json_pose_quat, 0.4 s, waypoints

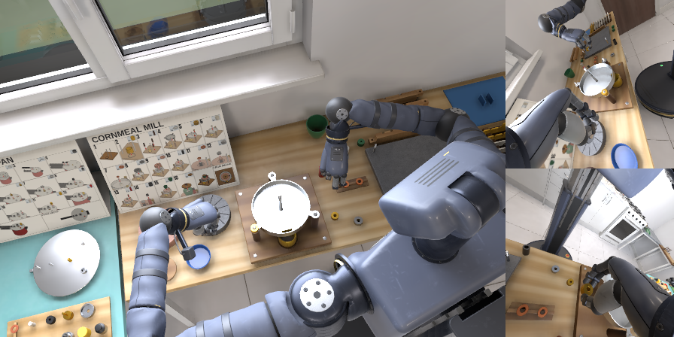R 394 -62 163, 0 0 -100, -83 56 0, 17, tips 15 30 124, 24 62 125, 6 62 125, -10 43 56, -22 42 51. L 417 340 212, 0 0 -100, -18 98 0, 0, tips 14 -37 122, 25 -50 126, 5 -50 126, -10 -43 56, -22 -42 51. Base. Camera -47 341 1307, 46 -15 -88, -46 -88 -9
{"right": {"position": [0.394, -0.062, 0.163], "rotation": [0.001, -0.467, 0.884, 0.000], "gripper": 0.017, "thumb": [0.015, 0.030, 0.124], "index": [0.024, 0.062, 0.125], "middle": [0.006, 0.062, 0.125], "ring": [-0.010, 0.043, 0.056], "little": [-0.022, 0.042, 0.051]}, "left": {"position": [0.417, 0.340, 0.212], "rotation": [0.000, 0.088, -0.996, -0.001], "gripper": 0.000, "thumb": [0.014, -0.037, 0.122], "index": [0.025, -0.050, 0.126], "middle": [0.005, -0.050, 0.126], "ring": [-0.010, -0.043, 0.056], "little": [-0.022, -0.042, 0.051]}, "base": [0.000, 0.000, 0.000]}

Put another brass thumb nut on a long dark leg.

{"right": {"position": [0.356, 0.025, 0.153], "rotation": [0.001, -0.585, 0.811, 0.003], "gripper": 0.002, "thumb": [0.016, 0.043, 0.120], "index": [0.023, 0.055, 0.123], "middle": [0.006, 0.056, 0.123], "ring": [-0.010, 0.044, 0.055], "little": [-0.021, 0.041, 0.052]}, "left": {"thumb": [0.017, -0.067, 0.107], "index": [0.020, -0.035, 0.119], "middle": [0.003, -0.035, 0.116], "little": [-0.021, -0.042, 0.051]}, "base": [0.000, 0.000, -0.001]}
